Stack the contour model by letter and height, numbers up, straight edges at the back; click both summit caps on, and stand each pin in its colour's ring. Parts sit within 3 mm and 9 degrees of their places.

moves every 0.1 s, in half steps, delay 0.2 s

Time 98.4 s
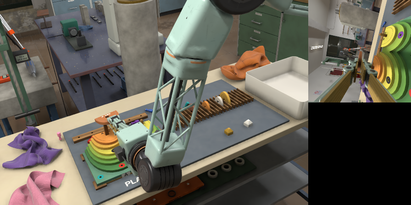C531 R452648464455512589510599492009e533526399

hold
R499504502500498500500
R499500502
hold
hold
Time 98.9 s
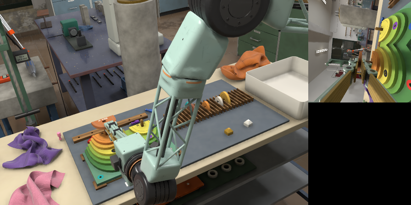C531 R450651463456507589503600493009e530535396

hold
R500504500
R502508501
R502514501
R500516500
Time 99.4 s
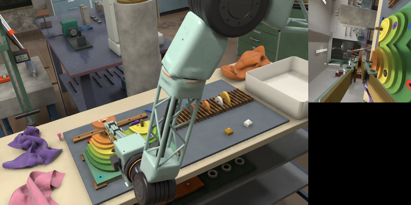C531 R450652463456508589503600493009e530535397

R500522500
R501528498
R501526498
R501518498
hold
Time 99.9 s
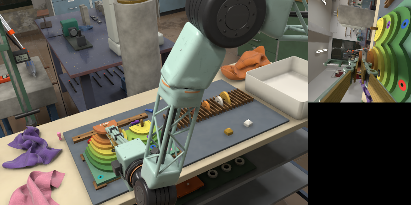C531 R450657463456507589503600494009e529540396

hold
hold
R501500498500500500511
hold
hold
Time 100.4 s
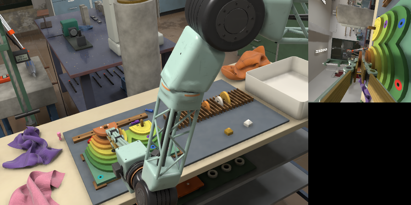C531 R450659463456507589503600493009e529542396

hold
R500504500498500499500
R502502501496500499500
R502500501492500497500
R503498499486500493500
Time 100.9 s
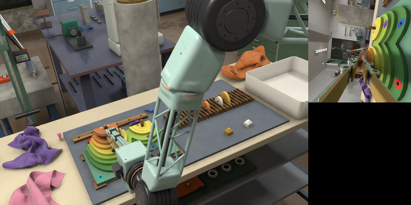C531 R450659462456508589503600493019e529542396

R502496494482500491500
R505496487482500491500
R509498482486500493500
R515492478492500493500
R523484478495498492500
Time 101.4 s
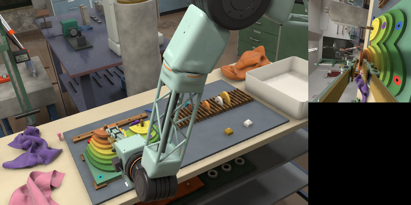C531 R451658461456521587509598481020e531532397

R532482493497492486500
R540484513496488477500
R548494532494484470500
R553500541493482468500
R559502549491482465500
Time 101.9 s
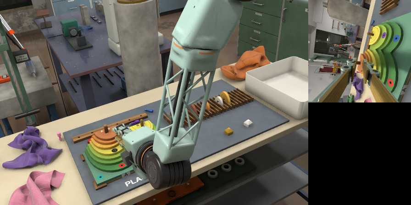C531 R459655459453530583523595479020e535520396

R562502552490482464500
R564502553487482465500
R566504554485482465500
R569504557485482465500
R572502560484482467500
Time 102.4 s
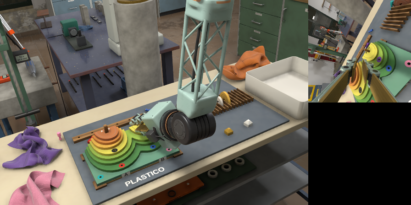C531 R475656472450550571553582479020e541500412

R574502561484480469500
R575504562482480468500
R579504565482480468500
R580502567482478468500
R583502571481478470500
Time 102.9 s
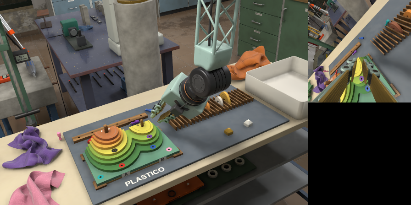C531 R493657487455571555577562483020e551482436

R587504572481476472500
R587504572481476472500
R588502573481476472500
R588502573482474474500
R590502573482472474500
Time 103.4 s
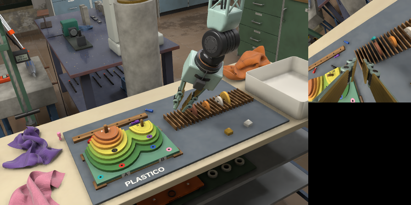C531 R515657504465587535592539494020e566469464

R590504575484472475500
R588502573486472476500
R587504570487472476500
R585506569487470476500
R586508568487470476500
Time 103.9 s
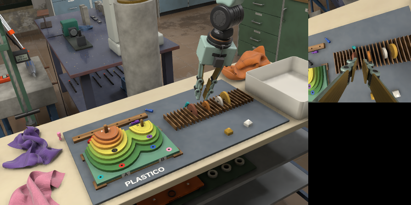C531 R538658522479597515597519514020e583463490

R589510566489470479500
R577510562492472480500
R564512551494476481500
R540514536497484484500
R522512521500492489500
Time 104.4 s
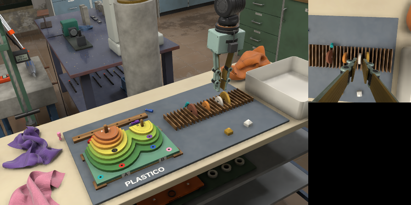C531 R559659539494600501592505539020e595464508

R506508506
hold
hold
hold
R497508501
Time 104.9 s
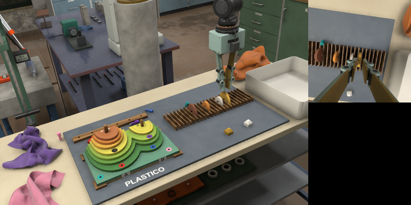C531 R563661542500600500590500544020e596467513

R497516501
R500524500
R500528500
R500526500
R500520500
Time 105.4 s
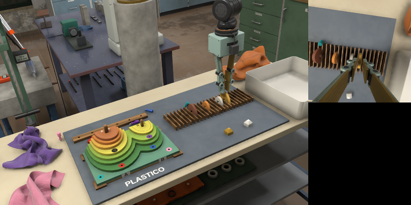C531 R563665542500600500590500544020e594469514

R500510500
R500502500
R500500500
R501498498500498500480
hold
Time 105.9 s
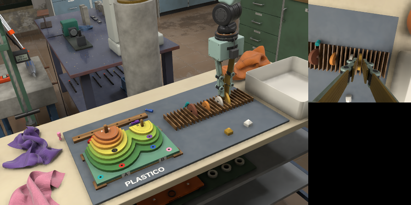C531 R563668542500600500590500544020e592473516

R500500500
hold
hold
hold
R500498500
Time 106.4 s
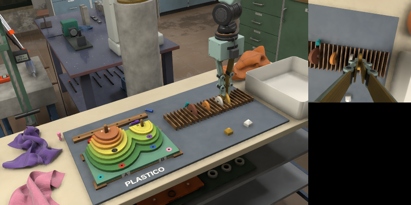C531 R563668542500600500589500545009e592472515

R500486500
R500468500
R496442499501504503500
R489430494501506504500
R478440484504514508500
R465464474506522513500
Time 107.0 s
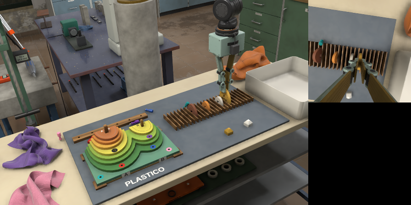C531 R563662542499600501590500544009e595467512

R455484466507528515500
R450490463508530520500
R447496459510532521500
R445496459511532523500
R443494458511532521500
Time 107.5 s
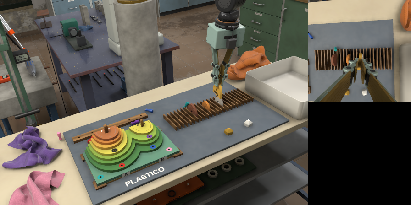C531 R554652535489599507596509526009e597459502

R441492457511532521500
R435492455513530522500
R438494454515530523500
R437494456514528524500
R438494454514528524500
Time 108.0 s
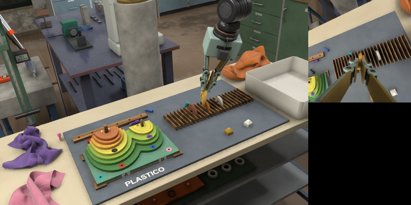C531 R539651525475594523597526499009e588458489

R438496454516526525500
R437498451516526525500
R436500453518526526500
R436504453520524527500
R436508453521522529500
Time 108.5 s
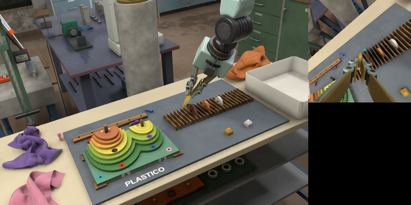C531 R523650513464583542586547480009e573463470

R438510454521522529500
R440510455521520529500
R442508455523518530500
R443508458523518532500
R445510459522516534500
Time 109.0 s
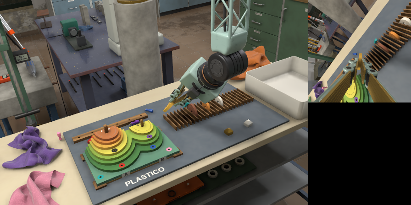C531 R507652501457565562567569473009e555479447

R447510459522514534500
R449508460522514534500
R450508463522514534500
R452508463519512535500
R455508465519512535500
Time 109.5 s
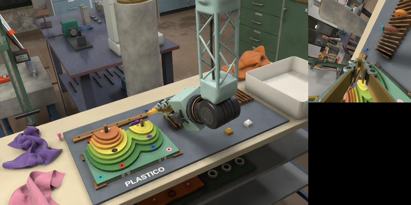C531 R493653490453540578541589479009e540501424

R459508468517510534500
R463514472516508531500
R471520479512506526500
R483524488509502516500
R493522495504500508500
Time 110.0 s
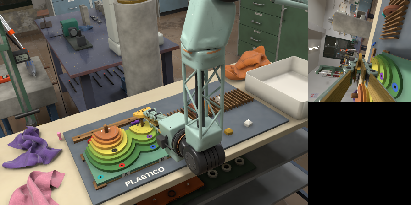C531 R482655482455515588511599490009e531525409

hold
R500504500
hold
hold
R500504500
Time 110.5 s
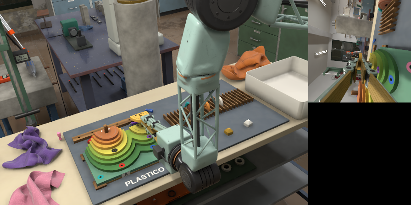C531 R480659480455507589503600493009e529535406

R500510500
R500516500
R500520500
R500518500
R500516500500500500500
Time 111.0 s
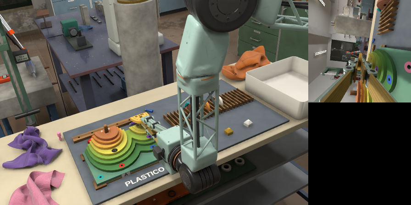C531 R480661480456508589504600493009e528536406

R500508500
hold
hold
hold
R500500500500500500511
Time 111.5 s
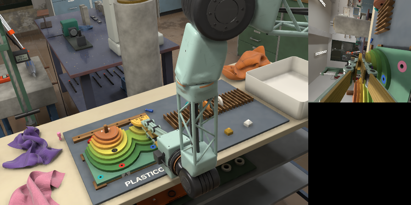C531 R480664480456507589503600494009e527540406

hold
hold
hold
hold
hold
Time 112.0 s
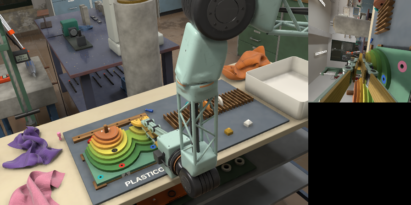C531 R480664480456507589503600494016e528540406

R499504502498500499500
R499504502496500499500
R500502500491500497500
R503502497484500492500
R505498491482500491500
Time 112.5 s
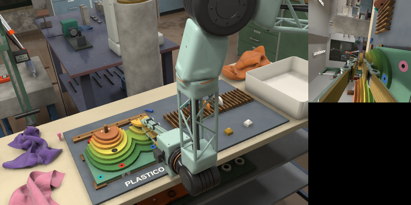C531 R480663480455509589504600491020e528538406

R508498484484502492500
R510496478488500493500
R518486475492500493500
R519482482493496491500
R520484497489492483500
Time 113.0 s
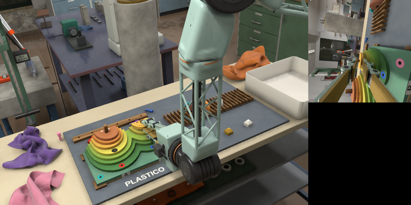C531 R482663477456523587510597479020e531526405

R522488515486488476500
R526494527481486470500
R527498531479484469500
R527500536477482468500
R529500536477480468500
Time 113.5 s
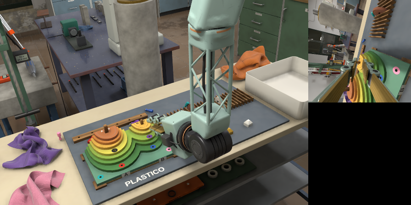C531 R487660477454538580528592472020e537510411

R529500536477480470500
R529500536477480470500
R531500537476478472500
R532500540476476472500
R532500540476476472500
